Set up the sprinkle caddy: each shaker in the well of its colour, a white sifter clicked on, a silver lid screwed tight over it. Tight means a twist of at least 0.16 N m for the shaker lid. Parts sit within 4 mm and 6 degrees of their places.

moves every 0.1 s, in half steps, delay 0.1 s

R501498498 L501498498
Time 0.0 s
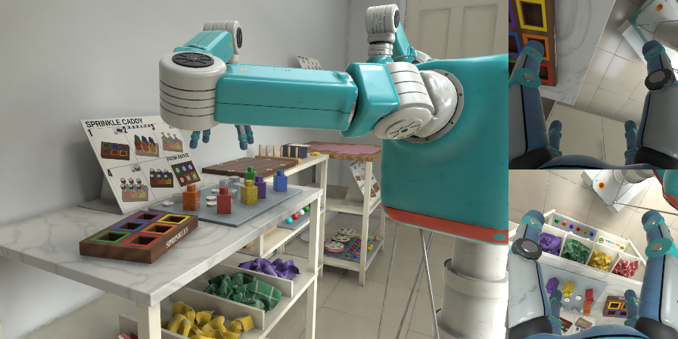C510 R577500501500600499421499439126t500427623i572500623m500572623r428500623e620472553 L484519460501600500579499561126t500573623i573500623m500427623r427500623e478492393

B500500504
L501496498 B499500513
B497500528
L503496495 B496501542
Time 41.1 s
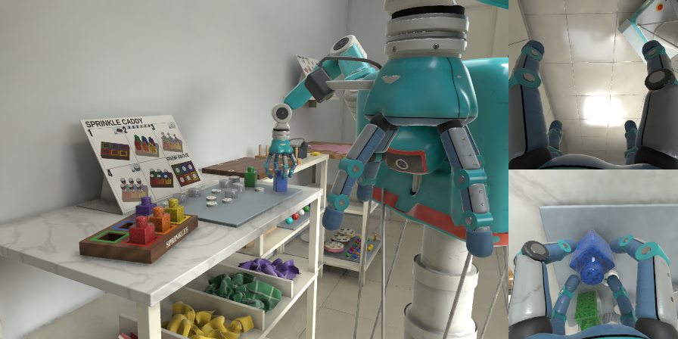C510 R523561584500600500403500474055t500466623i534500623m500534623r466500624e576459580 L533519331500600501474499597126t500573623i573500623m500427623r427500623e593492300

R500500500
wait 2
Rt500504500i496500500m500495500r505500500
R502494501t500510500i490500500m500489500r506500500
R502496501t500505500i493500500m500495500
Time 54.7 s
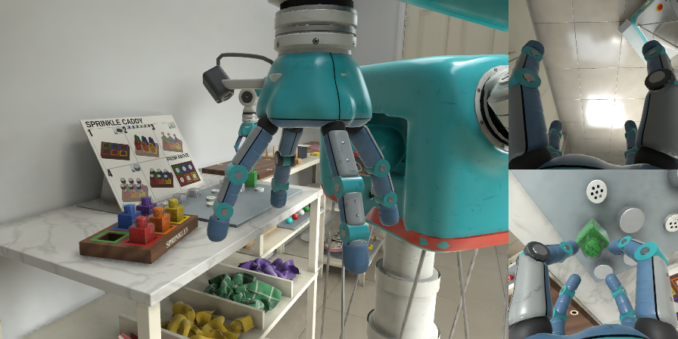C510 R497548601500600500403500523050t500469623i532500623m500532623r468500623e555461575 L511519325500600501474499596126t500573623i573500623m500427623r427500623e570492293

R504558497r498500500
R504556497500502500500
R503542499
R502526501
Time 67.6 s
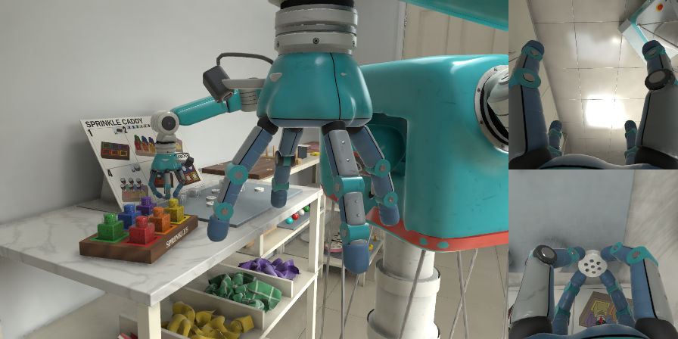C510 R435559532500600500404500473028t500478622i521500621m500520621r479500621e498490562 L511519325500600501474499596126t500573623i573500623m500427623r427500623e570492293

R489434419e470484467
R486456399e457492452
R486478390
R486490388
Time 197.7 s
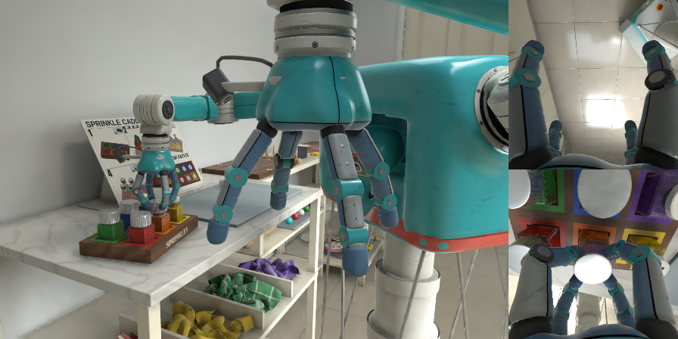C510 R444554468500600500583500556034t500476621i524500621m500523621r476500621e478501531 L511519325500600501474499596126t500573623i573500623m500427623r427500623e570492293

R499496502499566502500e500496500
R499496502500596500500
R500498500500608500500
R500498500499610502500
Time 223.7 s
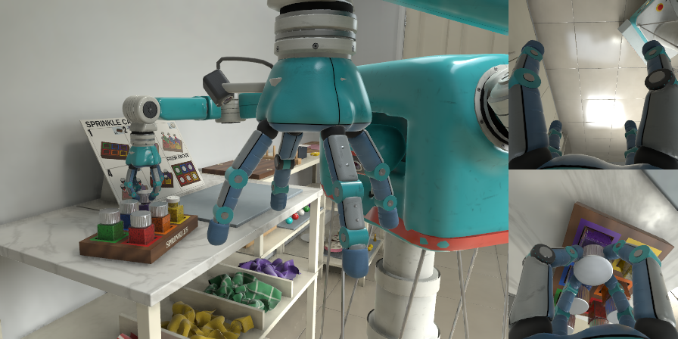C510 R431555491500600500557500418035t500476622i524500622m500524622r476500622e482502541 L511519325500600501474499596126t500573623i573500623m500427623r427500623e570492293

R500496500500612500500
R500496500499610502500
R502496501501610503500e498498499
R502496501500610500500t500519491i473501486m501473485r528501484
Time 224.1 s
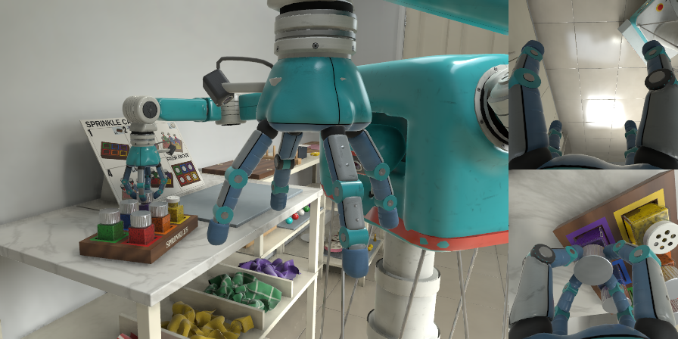C510 R431555491500600500487500401035t500476622i524500622m500524622r476500622e482503541 L511519325500600501474499596126t500573623i573500623m500427623r427500623e570492293

R500496500500612500500t500521489i470501483m501469482r531501481
R500496500500610500500t500524487i467501480m501467479r534501478
R500496500499610502500t500521489i470501483m501470482r531501481
R500496500499612502500t500524487i468501480m501467479r534501478
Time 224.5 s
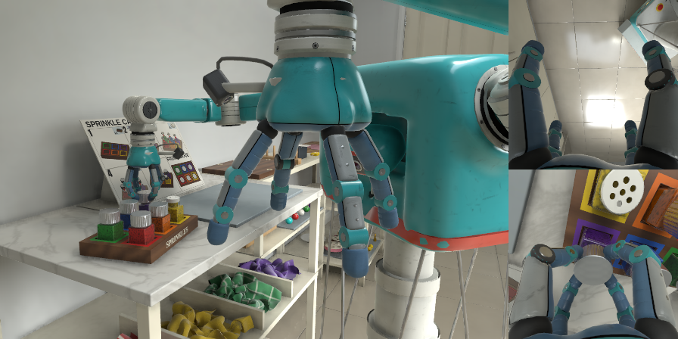C510 R431555491500600500418500442034t500476622i524500622m500524622r476500622e483504541 L511519325500600501474499596126t500573623i573500623m500427623r427500623e570492293

R502496501500612500500i468501480m501467479r534501478e500500500
R501496503500612500500i468501480m501467479r534501478
R499496502499612502500t500521489i470501483m501470482r531501481
R500496500499610502500t500522489i469501482m501468481r533501480
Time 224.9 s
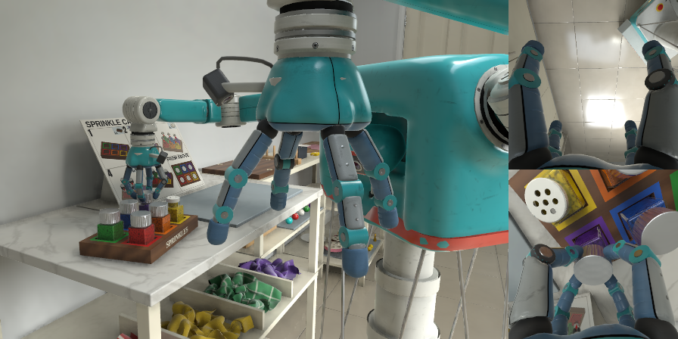C510 R431555491500600500402500522034t500476622i524500622m500524622r476500622e483505541 L511519325500600501474499596126t500573623i573500623m500427623r427500623e570492293

R502496501500610500500t500523487i468501480m501467479r534501478
R502496501500610500500i468501480m501467479r534501478e500500500
R500496500500610500500t500521489i470501483m501470482r531501481
R500496500500612500500t500516493i477501489m501476488r525501487
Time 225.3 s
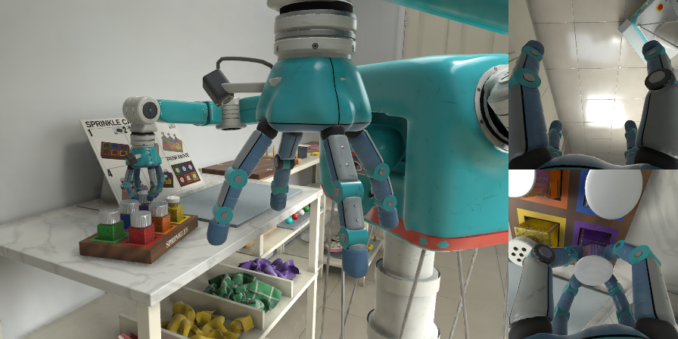C510 R431555491500600500450500586034t500476622i524500622m500524622r476500622e483506541 L511519325500600501474499596126t500573623i573500623m500427623r427500623e570492293

R502496501502610501500t500518491i474501486m501473485r528501484
R502496501501602503500t500521489i470501483m501470482r531501481
R502496501499586502500t500520490i472501484m501471484r530501483
R500496500500552500500t500516493i477501488m501476488r525501487
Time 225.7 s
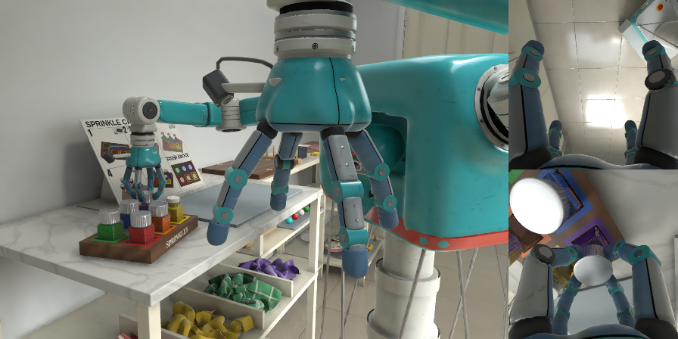C510 R431555491500600500525500597034t500476622i524500622m500524622r476500622e483508541 L511520325500600501474499596126t500573623i573500623m500427623r427500623e570492293

R500496500500518500500i477501488m501476488r525501487
Ri476501488m501476488r525501487
Ri476501488m501476488r525501487
Rt500513495i482501492m501481492r519501491
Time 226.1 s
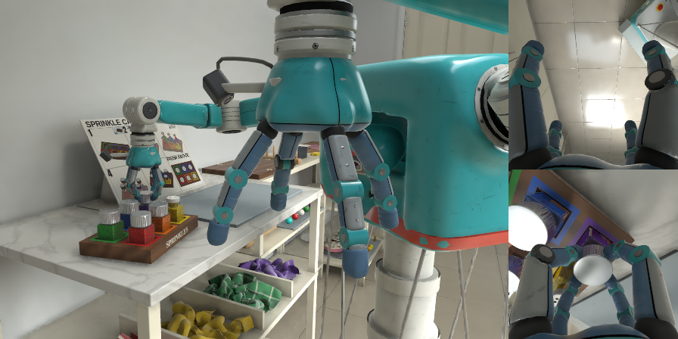C510 R431556491500600500539500592035t500476622i524500622m500524622r476500622e483508541 L511519325500600501474499596126t500573623i573500623m500427623r427500623e570492293

R502496501500498500500t500504499i493500498m500493498r507500498
R502494501500492500500t500499500i501500500m500501500r499500500
R500494500502474501500t500498500i502500500m500502500r498500500
R500496500502454501500t500497500i503500500m500503500r497500500e499490502
R502496501500430500500t500496500i504500500m500503500r497500500
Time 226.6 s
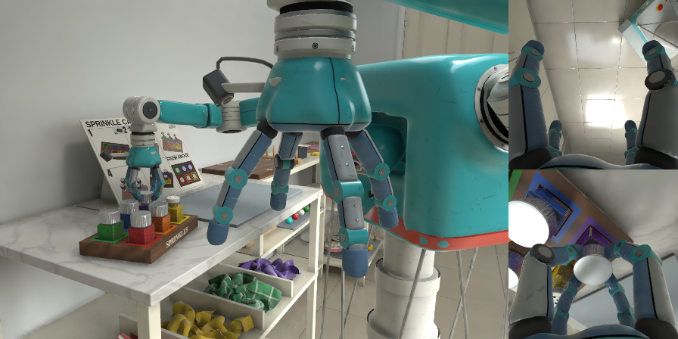C510 R431555491500600500527500596040t500473623i526500622m500527623r473500623e483507540 L511519325500600501474499596126t500573623i573500623m500427623r427500623e570492293

R502496501500408500500t500494500i506500500m500506500r493500500
R502496501500398500500m500506500
R502496501500398500500
R502496501500398500500i502500500
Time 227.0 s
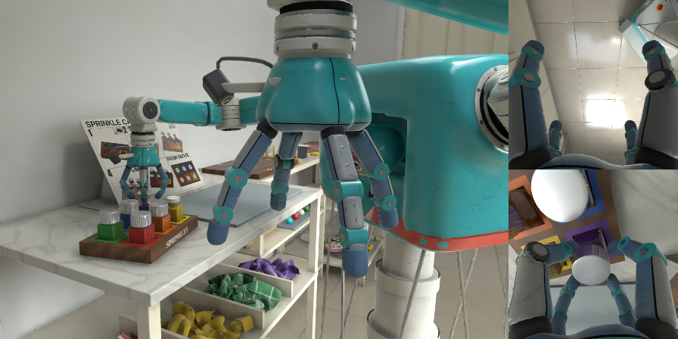C510 R430555491500600500460500592051t500468623i532500622m500532623r467500623e483506541 L511519325500600501474499596126t500573623i573500623m500427623r427500623e570492293

R503496499500400500500t500499501i501500501
R503496499500398500500i501500501
R502496501500398500500e499488502
R502496501500398500500
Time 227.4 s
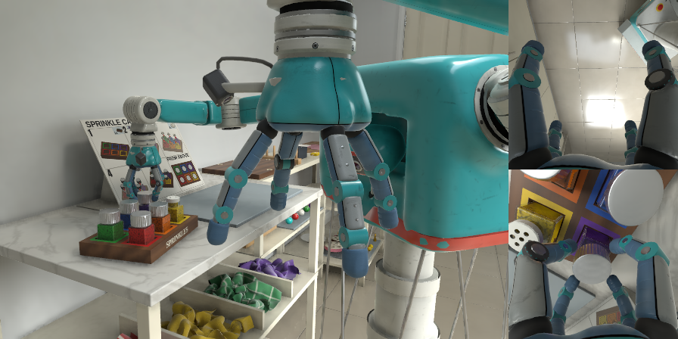C510 R431555491500600500408500538054t500466623i533500623m500534623r466500623e483505541 L511519325500600501474499596126t500573623i573500623m500427623r427500623e570492293

R502496501500400500500
R502498501500398500500 L502498501
R500496500500396500500
R500496500500398500500
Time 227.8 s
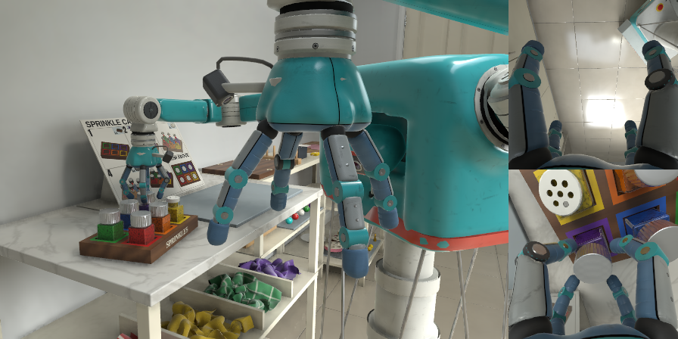C510 R431555491500600500411500455054t500466623i534500623m500534623r466500623e483504541 L511520325500600501474499596126t500573623i573500623m500427623r427500623e570492293

R502496501500400500500
R502496501500400500500
R502496501502396501500e498490499
R501496498502396501500
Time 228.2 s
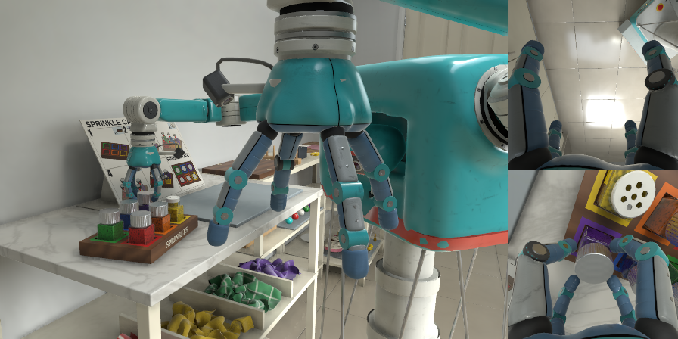C510 R431555491500600500457500410054t500466623i534500623m500534623r466500623e483503541 L511520325500600501474499596126t500573623i573500623m500427623r427500623e570492293

R503496499500398500500
R502498501500400500500
R501496503500406500500
R502496501500440500500
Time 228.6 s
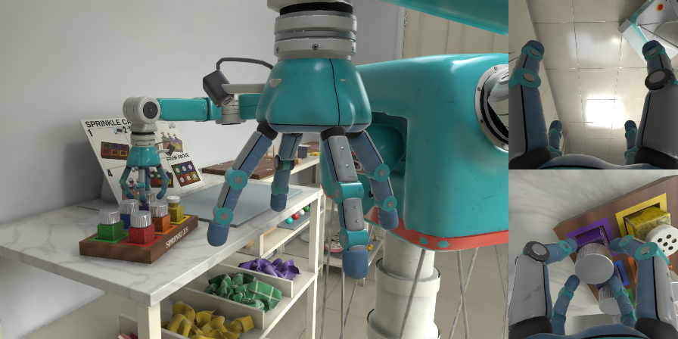C510 R431555491500600500531500405054t500466623i534500623m500534623r466500623e482502541 L511520325500600501474499596126t500573623i573500623m500427623r427500623e570492293

R502496501500478500500
hold
hold
Rt500505500i495500500m500497501r503500501
R502498501t500506500i490500500m500490501r511500501
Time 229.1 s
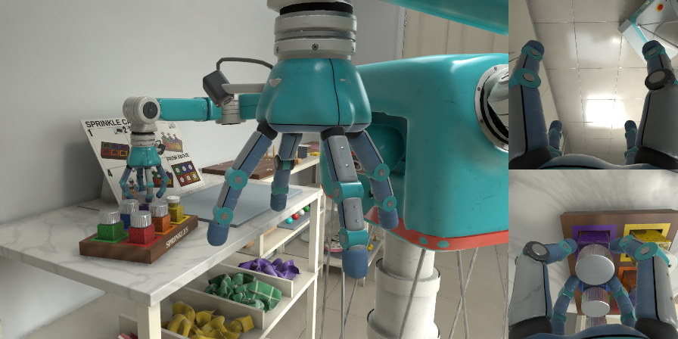C510 R431555491500600500548500412053t500467624i533500623m500533623r466500623e482502541 L511520325500600501474499596126t500573623i573500623m500427623r427500623e570492293

R502498501500502500500t500506500i495500500m500490500r510500500
R502498501500508500500t500506500i494500500m500494500r506500500
R503496499500520500500t500503499i496500498m500496498r504500498
R502496501500536500500t500510496i484500494m500485494r515500494
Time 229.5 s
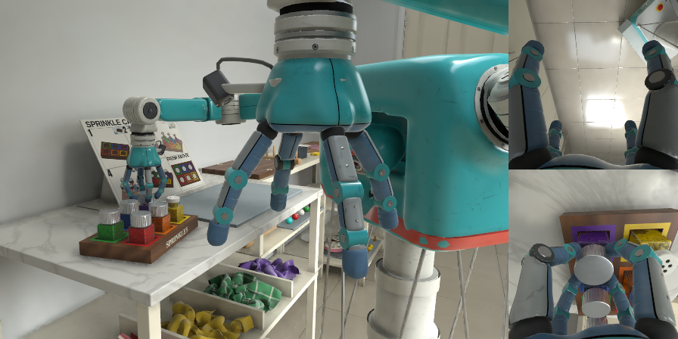C510 R431555491500600500541500409039t500474624i527500623m500527624r474500624e483503541 L511520325500600501474499596126t500573623i573500623m500427623r427500623e570492293

R500496500500568500500t500516492i475500488m500475488r525500488
R500496500500596500500t500519490i472500485m500472485r528500485e500498500
R502496501500608500500t500520490i470500483m500470483r530500483
R502494501500612500500t500520490i470500483
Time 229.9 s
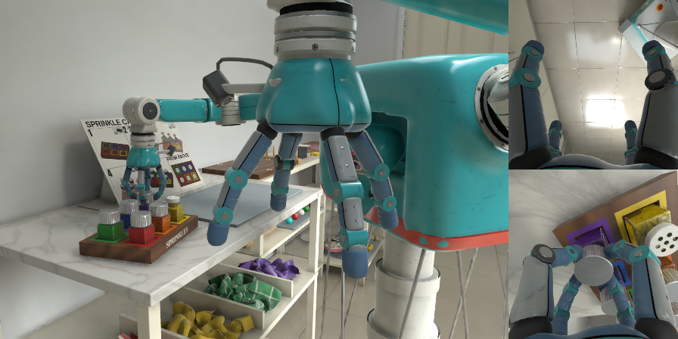C510 R431556491500600500479500402035t500476622i525500622m500524622r476500622e482503541 L511520325500600501474499596126t500573623i573500623m500427623r427500623e570492293

R500496500500610500500t500521489i469500482m500469482r531500481
R500496500500610500500
R502496501500610500500
R502496501499612502500e499496502
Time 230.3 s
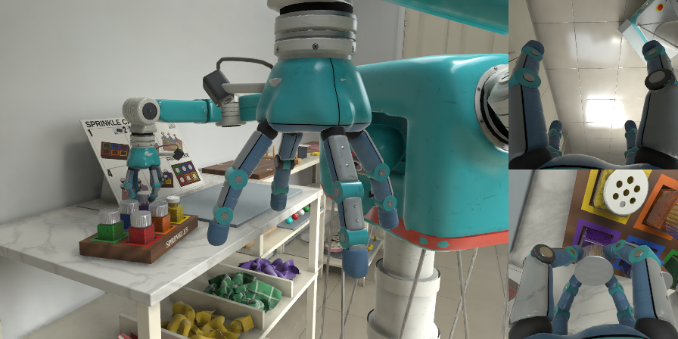C510 R431556491501600500414500450035t500476622i524500622m500524622r476500622e483505541 L511520325500600501474499596126t500573623i573500623m500427623r427500623e570492293

R500496500501610503500m500469481
R500494500500610500500
R500494500500610500500
R500494500499612502500
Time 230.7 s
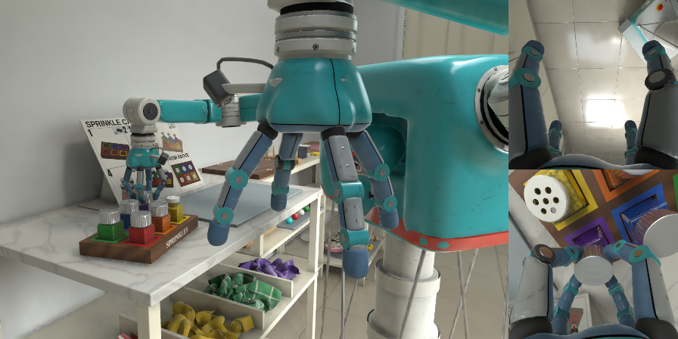C510 R431556491500600500405500530035t500476622i524500622m500524622r476500622e482505541 L511520325500600501474499596126t500573623i573500623m500427623r427500623e570492293

R502496501499610502500
R502496501500612500500
R500496500500612500500
R500496500499612502500i468500481m500468481e500502500
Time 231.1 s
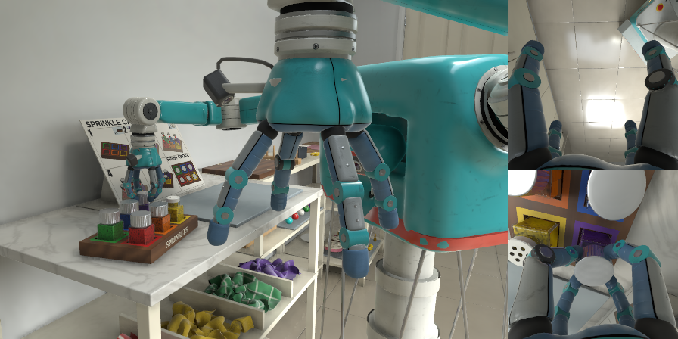C510 R431556491501600500448500586035t500476622i524500622m500524622r476500622e483507541 L511520325500600501474499596126t500573623i573500623m500427623r427500623e570492293

R502496501501610503500
R502496501500606500500
R500496500500584500500
R499496502500556500500
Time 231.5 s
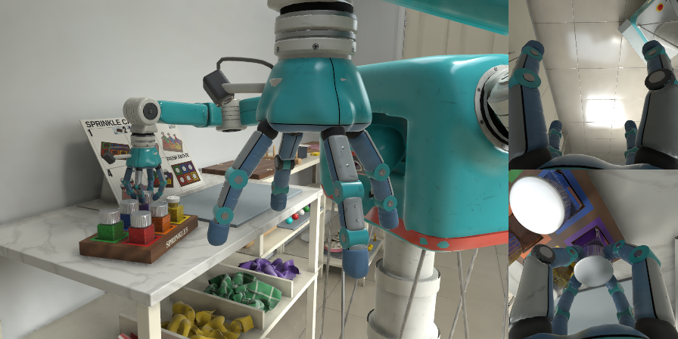C510 R431556491501600500525500597035t500476622i524500622m500524622r476500622e483508541 L511520325500600501474499596126t500573623i573500623m500427623r427500623e570492293

R500496500499528502500
hold
hold
R501494503502498501500t500516492i475500487m500475487r525500487
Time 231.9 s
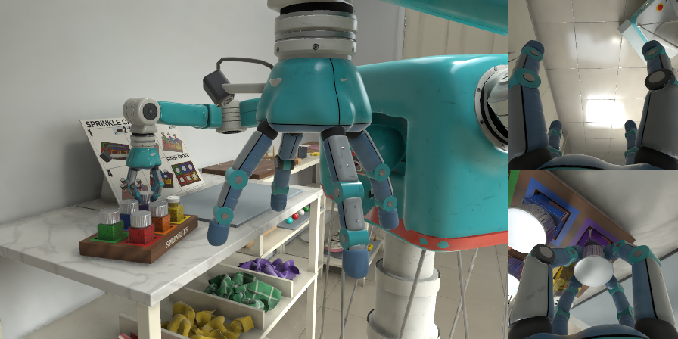C510 R431556491500600499542500591035t500476622i524500622m500524622r476500622e483509541 L511520325500600501474499596126t500573623i573500623m500427623r427500623e570492293

R501494503502492501500t500506498i491500497m500491497r509500497
R500494500500474500500t500499500i501500500m500501500r499500500
R500494500500454500500t500498500i502500500m500502500r498500500
R502496501499428502500t500497500i503500500m500503500r497500500
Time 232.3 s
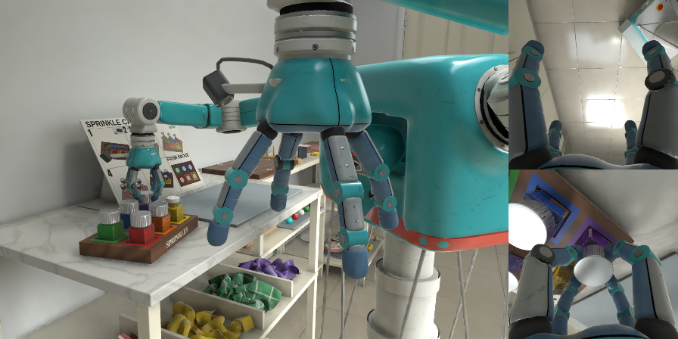C510 R431556491500600500529500596038t500475622i526500623m500526623r475500623e483508540 L511520325500600501474499596126t500573623i573500623m500427623r427500623e570492293

R502496501499408502500t500496500i503500500m500503500r497500500e500488504
R502496501500400500500t500494500i506500500m500506500r493500500
R502496501500398500500r493500500
R503498499500398500500t500496500i504500500r495500500
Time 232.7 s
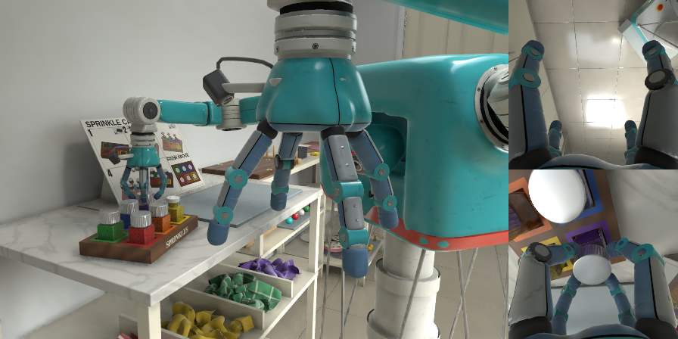C510 R430556491500600500463500593047t500469622i530500623m500530623r470500623e483506541 L511520325500600501474499596126t500573623i573500623m500427623r427500623e570492293

R503496499500398500500m500502500
R502496501500396500500t500499500
R502496501502396501500t500499500
R502496501502398501500t500500501m500501500
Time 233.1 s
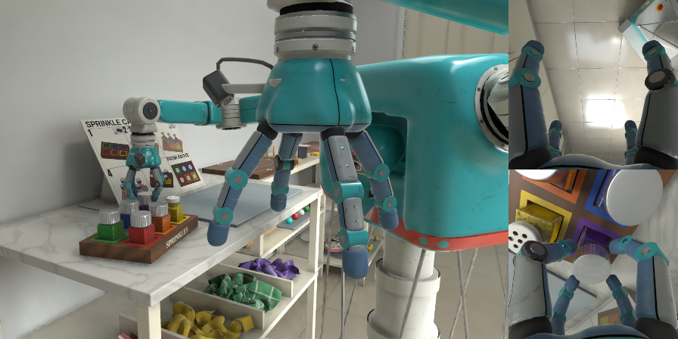C510 R431556491500600500405500531053t500467622i533500623m500533623r466500623e483506541 L511520325500600501474499596126t500573623i573500623m500427623r427500623e570492293

R502496501500398500500e499488502
R502496501500398500500
R502496501500398500500
R501496498500398500500
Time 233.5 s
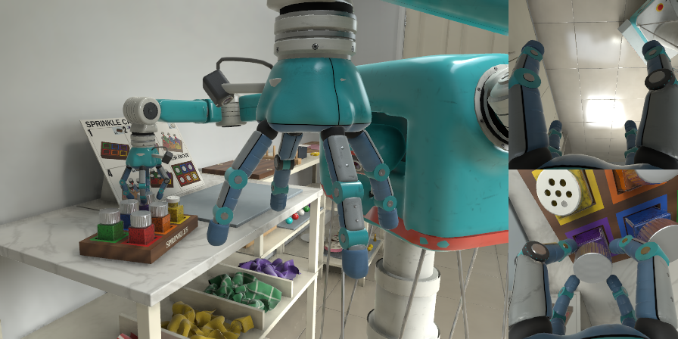C510 R431556491500600500406500465054t500467623i533500623m500534623r466500623e483504541 L511520325500600501474499596126t500573623i573500623m500427623r427500623e570492293

R500496500500400500500
R502496501500398500500
R502496501500398500500
R502496501500398500500
